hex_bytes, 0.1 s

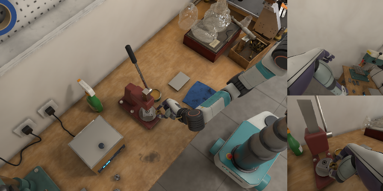R 30 1037 462, -67 74 -2, -3 1 100, 6, tips 16 28 122, 15 65 123, 7 33 70, -8 29 64, -17 31 56. L 284 568 -61, -76 55 34, 41 0 91, 93, tips 15 10 122, 21 -103 119, 4 -105 123, -13 -106 119, -28 -101 98. Camera 1136, -4 88 47, 100 4 0

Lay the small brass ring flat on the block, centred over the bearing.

84582C867800800800FFF800800800800800800800800800800800800800800800800800800800800800000800800800800800800800800800800800800800800800
